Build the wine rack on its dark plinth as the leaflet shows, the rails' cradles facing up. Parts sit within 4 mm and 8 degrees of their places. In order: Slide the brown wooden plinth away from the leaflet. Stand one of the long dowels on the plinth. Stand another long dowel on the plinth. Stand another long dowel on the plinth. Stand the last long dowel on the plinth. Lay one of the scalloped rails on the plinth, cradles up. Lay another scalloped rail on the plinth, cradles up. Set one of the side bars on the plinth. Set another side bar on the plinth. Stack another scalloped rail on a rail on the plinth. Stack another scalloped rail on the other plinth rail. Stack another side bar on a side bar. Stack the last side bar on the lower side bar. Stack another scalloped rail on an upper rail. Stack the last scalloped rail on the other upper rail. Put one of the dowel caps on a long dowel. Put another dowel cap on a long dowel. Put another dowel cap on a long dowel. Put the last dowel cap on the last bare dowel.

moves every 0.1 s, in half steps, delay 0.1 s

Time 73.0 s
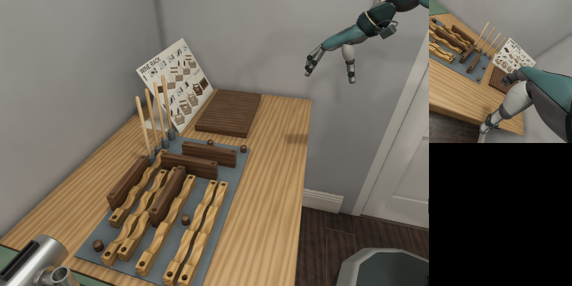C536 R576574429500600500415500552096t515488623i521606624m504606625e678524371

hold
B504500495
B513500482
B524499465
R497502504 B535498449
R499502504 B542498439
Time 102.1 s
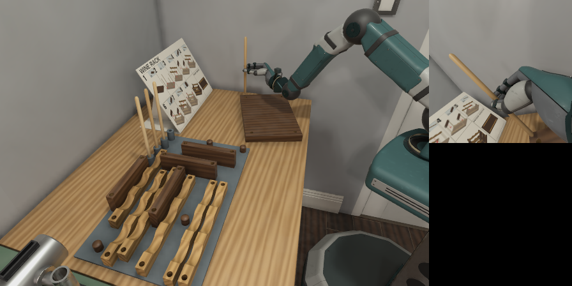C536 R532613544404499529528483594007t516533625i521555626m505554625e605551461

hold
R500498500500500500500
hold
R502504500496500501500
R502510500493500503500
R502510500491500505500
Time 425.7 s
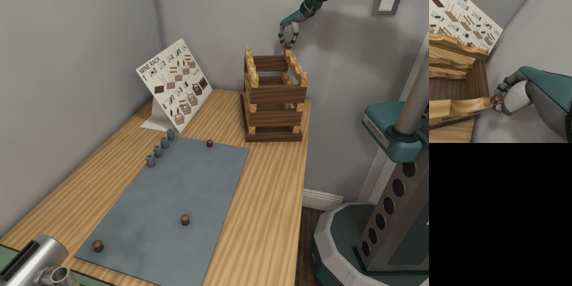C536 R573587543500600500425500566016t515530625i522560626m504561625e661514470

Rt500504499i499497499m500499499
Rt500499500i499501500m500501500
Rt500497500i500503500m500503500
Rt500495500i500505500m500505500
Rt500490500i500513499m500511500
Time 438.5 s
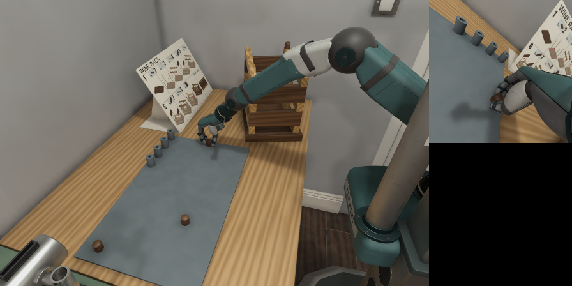C536 R488650457500600500419500559017t515531625i521562626m504564625e573548400

Rt502512496i500491497m500496498
hold
hold
R502474500t502513496i499491497
R502448500
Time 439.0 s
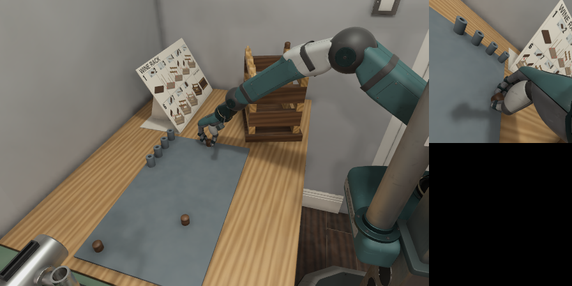C536 R488649457500600500419500559016t515532624i522562626m504563625e573547399

R504436503i499490497
R505434509500502500500
R509424524500504500500
R515416535500506500500
R518412541500508500500
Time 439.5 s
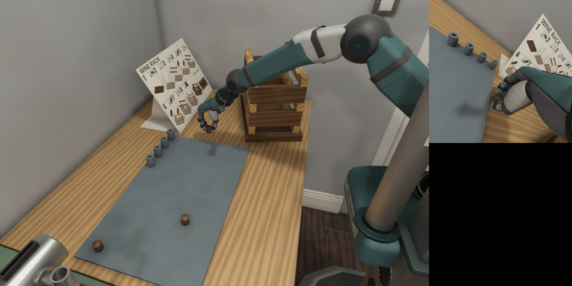C536 R489633459500600500420500560016t515532624i521562626m504563625e577540397

R519412545500508500500
R519410547500508500500
R519410545500508500500
R521412546500506500500
R521416546500506498500
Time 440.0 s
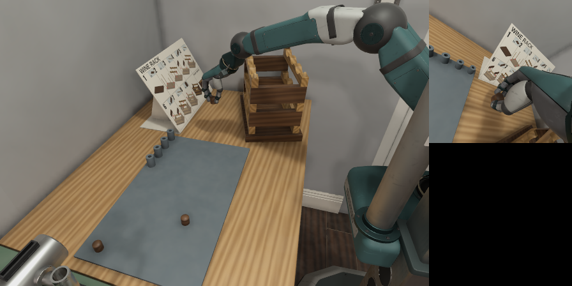C536 R494609471500600500425500566016t515532624i521562626m504563625e583536398

R516430539500506500500
R512448528500504500500
R508472513500502500500
hold
R502498502
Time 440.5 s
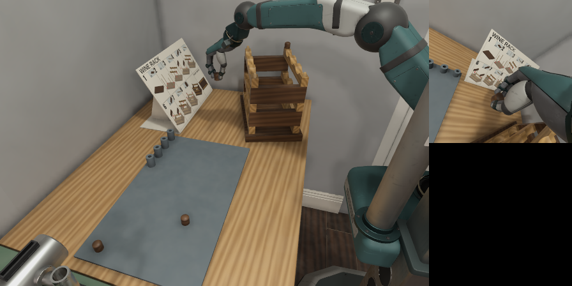C536 R497592479500600500428500569016t515532624i521562626m504563625e585536401

hold
R502498502
R509484509500502500500
R518466517500504500500
R527448524500506500500
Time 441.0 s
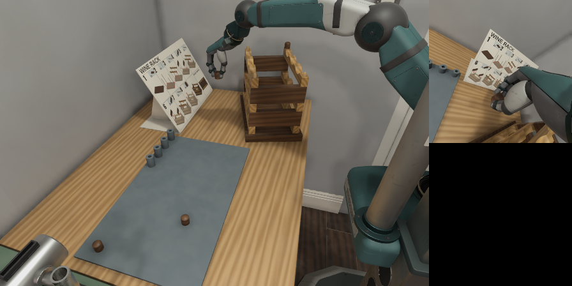C536 R498591480500600500428500569016t515532624i521562626m504563625e585536401

R530442529500506500500
R526450526500506500500
R519464519
R511480510500502500500
hold
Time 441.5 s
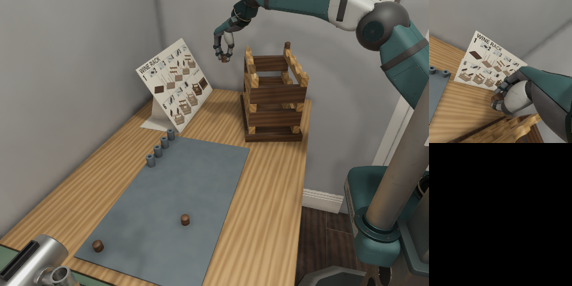C536 R505578487500600500432500573016t515532624i521562626m504563625e587537404

hold
hold
B504500500
B514500498
B529500497
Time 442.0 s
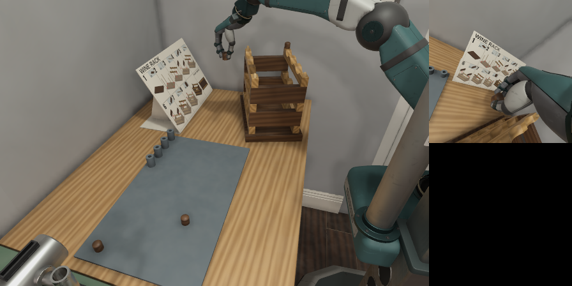C536 R505577488500600500432500573016t515532624i521562626m504563625e588537405

B542500496
B552500495
B557500494
B558500494
B555500494
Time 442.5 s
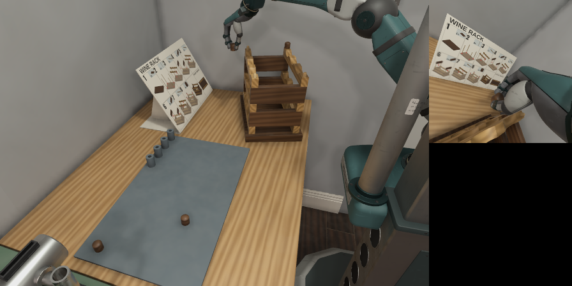C536 R516577519500600500434500575016t515532624i521562626m504563625e596537434

B546500495
R500498498 B534500496
B520500498
hold
hold
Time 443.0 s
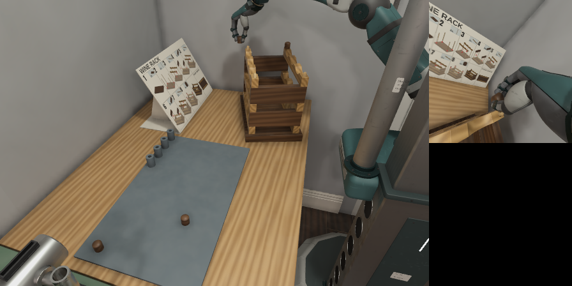C536 R522577536500600500434500575016t515532624i521562626m504563625e601537449

hold
hold
hold
hold
R519502519500504500500
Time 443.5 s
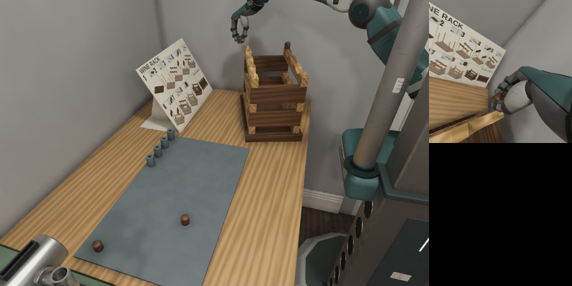C536 R521577535500600500434500575016t515532624i521562626m504563625e601537449

R541506539500508500500
R546508541500510500500
R539506534500508500500
R523502522
R509500509500502500500
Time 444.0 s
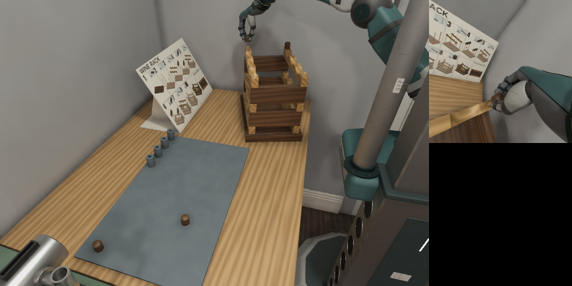C536 R530579543500600500440500580016t515532624i521562626m504563625e604537452

hold
R502500500
hold
hold
R500514500
R500528500
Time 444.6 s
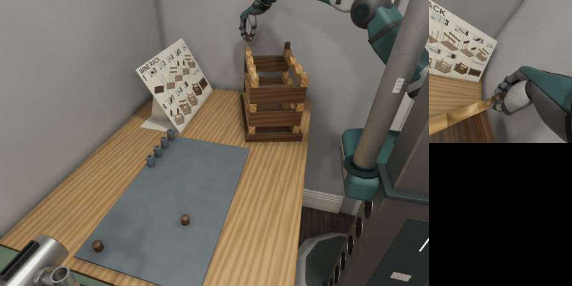C536 R531580544500600500440500580016t515532624i521562626m504563625e604538453

R500528500
R502518498
R502514498
R500514500
hold
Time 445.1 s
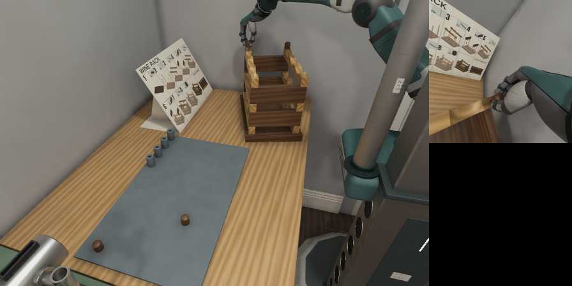C536 R531585544500600500440500580016t515532624i521562626m504563625e605537452

hold
R502500500
hold
hold
hold
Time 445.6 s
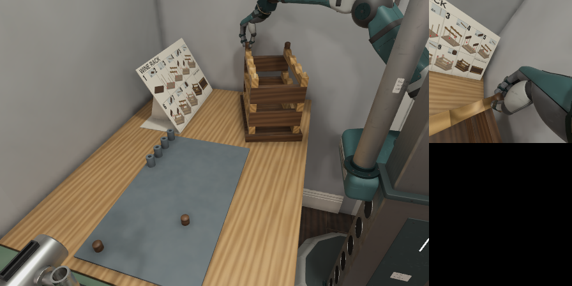C536 R531586544500600500440500580016t515532624i521562626m504563625e604537452

hold
R498506498
R496512497
Ri499489496m501496499
hold
hold
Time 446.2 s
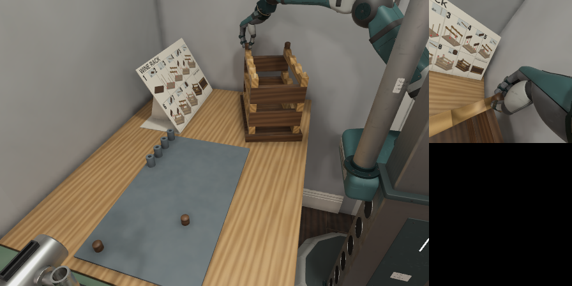C536 R530587544500600500440500580016t515532624i521561625m504563625e604537452

Rt501507499i499495499m500498500
Rt500501500i500501500m499500500
Rt500498500i500503500m500502500
Rt500497500i500504500m500505500
Rt500491500i500510500m500510500
Rt501491500
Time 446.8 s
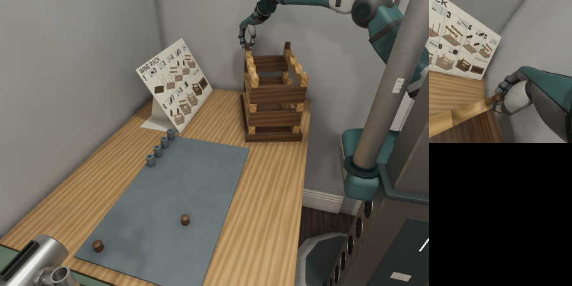C536 R530588544500600500440500580023t514528625i521565625m504567625e604537452

Rt501494500i500505500m500504500
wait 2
R500500500
R500492500
R500478500
R500464500
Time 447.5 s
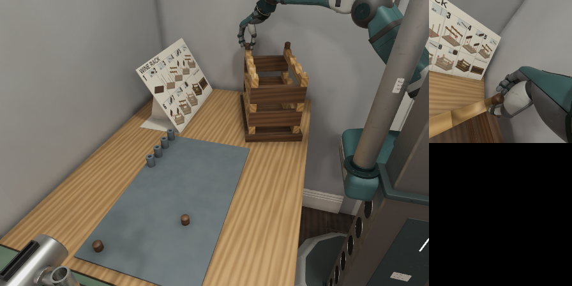C536 R530586544500600500440500580037t515521625i521572625m504573625e604537452

R500458500
R500458500
R502462498
R502472498
hold
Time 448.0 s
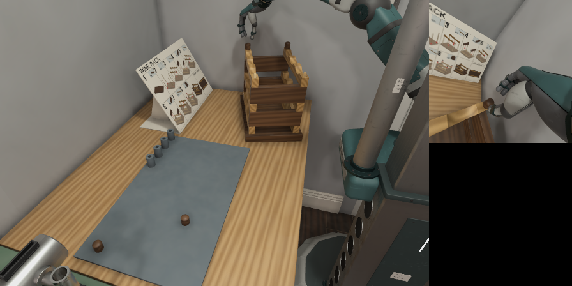C536 R530575544500600500440500580037t515521625i521572625m504573625e604538453

hold
hold
hold
R480498475500494500500t500498500i500502500m500502500
R457500447500490500500
R444508427500486500500
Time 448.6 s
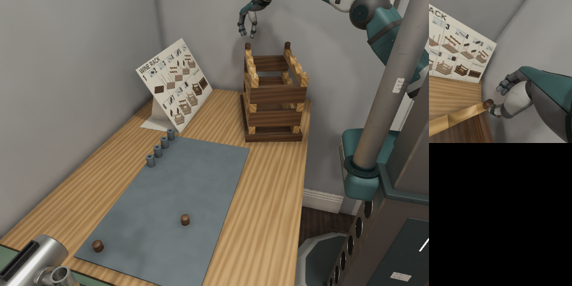C536 R527575540500600500438500578039t515520625i521573625m504574625e603536450

R440518418500484500500
R440534418500484500500
R444550419500484500500
R449566423500486500500
R456576431498488500500
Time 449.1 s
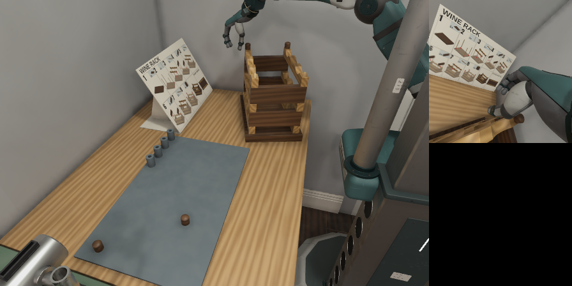C536 R514582521500600500428500569040t515519625i521574626m504575625e601532442

R461582437500488500500
R464584442500490500500
R471572451500492500500
R477554462500494500500
R489530478
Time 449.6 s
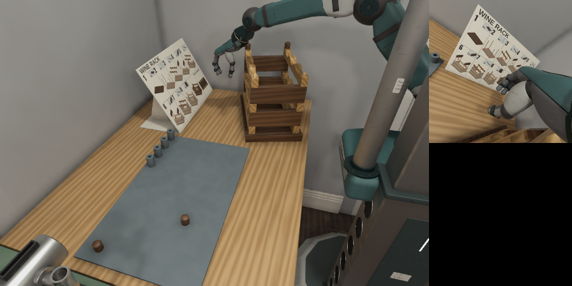C536 R504603505500600500421500561041t515519625i521574625m504575625e597531437

hold
R498500498500500500500
hold
B500500501
B495500510
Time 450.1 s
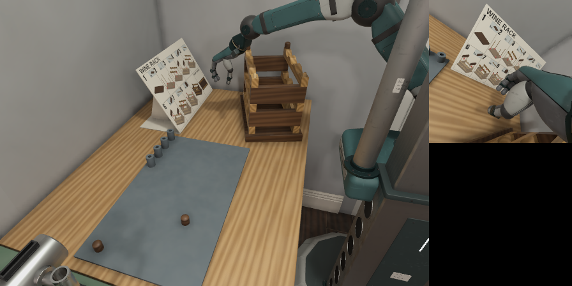C536 R502607502500600500420500560041t515519625i521574625m504575625e596532437

B487500527
R499498494 B478499545
R499498494 B472499558
R500500498 B470498562
B472498558
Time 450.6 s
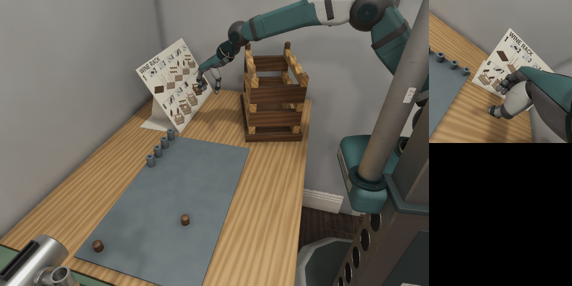C536 R485607472500600500412500548041t515519625i521574625m504575625e586532417

B477499546
B484499529
R501498504 B492500514
B489500514
B478499526
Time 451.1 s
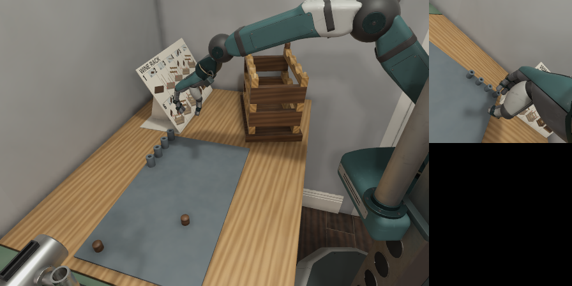C536 R474607443500600500407500537041t515519625i521574625m504575625e581532403

B470499537
B473499532
B486500516
R503502509
hold
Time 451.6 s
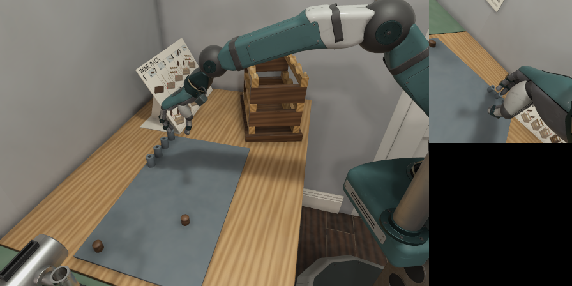C536 R468607415500600500404500528041t515519625i521574625m504575625e579532388

hold
hold
hold
hold
hold
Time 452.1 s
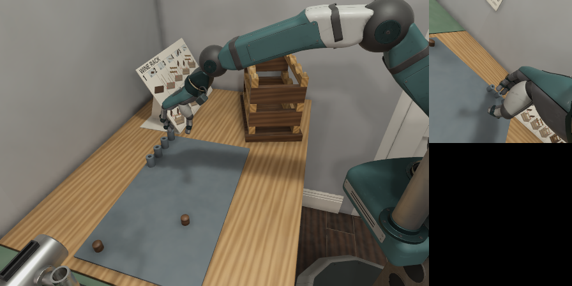C536 R468607417500600500404500528041t515519625i521574625m504575625e579532388

R504514476500496500500
R506530450500492500500
R507542430500488500500
R506550418500486500500
R507552414500486500500
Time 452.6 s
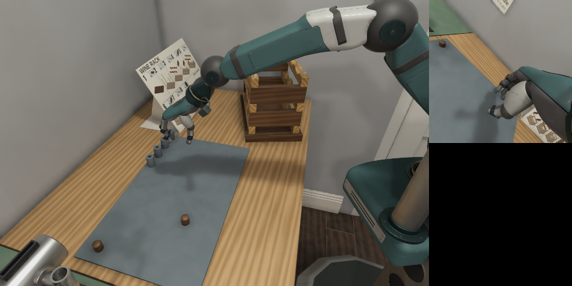C536 R469613407500600500403500523041t515519625i521574625m504575625e579531385

R507552412500486500500
R508552410500486500500
R508552410500486500500
R508552410500486500500
R509552414500486500500
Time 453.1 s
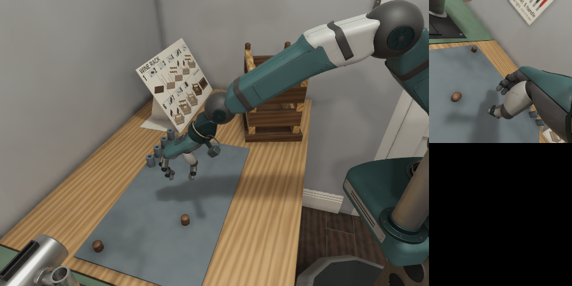C536 R471627384500600500400500509041t515519625i521574625m504575625e577532378

R507542428500488500500
R504530446500492500500
R503516468
hold
R501500496500500500500
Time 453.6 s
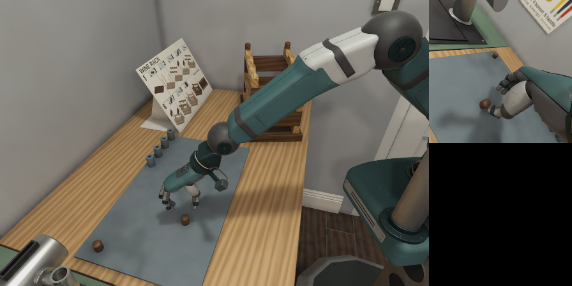C536 R473637368500600500400500500041t515519625i521574625m504575625e574534372

hold
R500502500
R500518502
R502534502
R500540500
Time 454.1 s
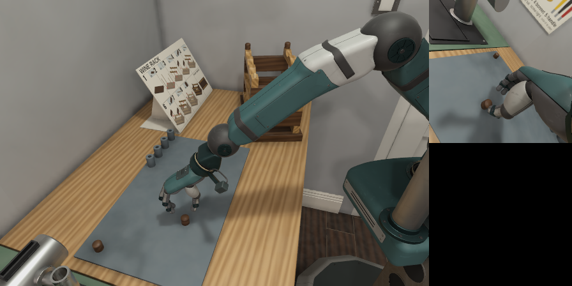C536 R473640368500600500400500500041t515519625i521574625m504575625e572536372

R502538500
R500536500
R502532500
R500518500
hold
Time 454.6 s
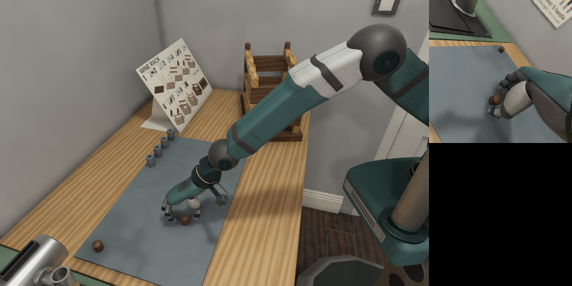C536 R473649368500600500400500500041t515519625i521574625m504575625e569540372

hold
Rt500506500i500495500m500495500
hold
Rt500506500i500495500m500495500
Rt500505500i500494500m500495500
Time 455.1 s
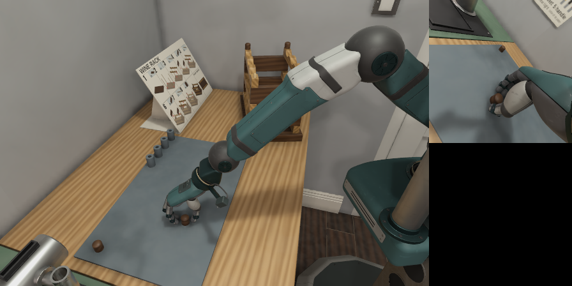C536 R473650368500600500400500500031t515524625i521570626m504570625e569540372

Rt500505500i500495500m500495500
Rt500505500i500494500m500495500
Rt500505500i500494500m500495500
Rt500505500i500494500m500495500
Rt500502499i500498499m501500500
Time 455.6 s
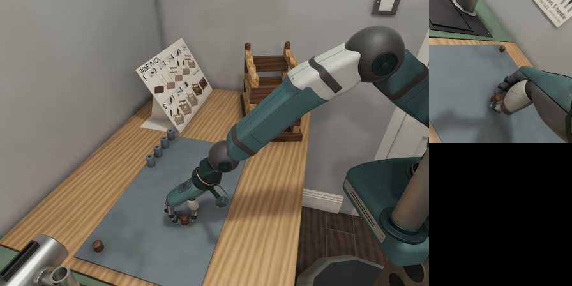C536 R473650368500600500400500500019t515530625i521562626m504564625e569540372

Rt500507498i500496498m500499499
Rt501512496i499494497m500498498
Rt501515495i499491497m500496498
Rt501513496
hold
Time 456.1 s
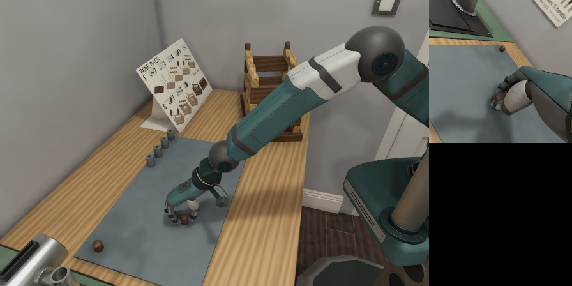C536 R473650368500600500400500500016t515532624i521562625m504564625e569540372

Rm500495499
hold
hold
R500474500
R502446502
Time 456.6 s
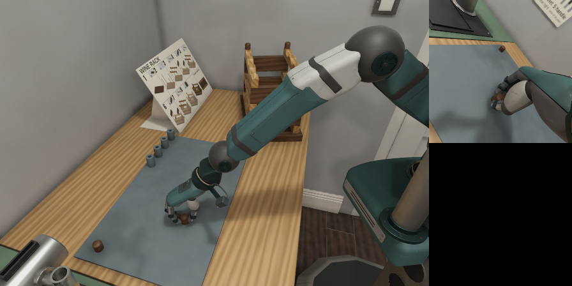C536 R473649368500600500400500500016t515532624i521562625m503563625e569540372

R505432509500502500500
R507430521500504500500
R514426543500508500500
R521422562500512500500
R525422573500514500500
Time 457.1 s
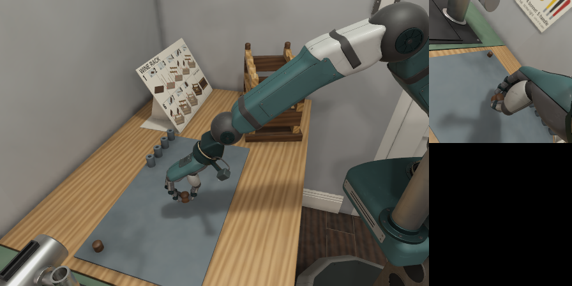C536 R475630375500600500400500504016t515532624i521562625m503563625e577531374

R525424575500514498500
R525424575500512498500
R525422577500514500500
R525422577500514500500
R525424577500514498500
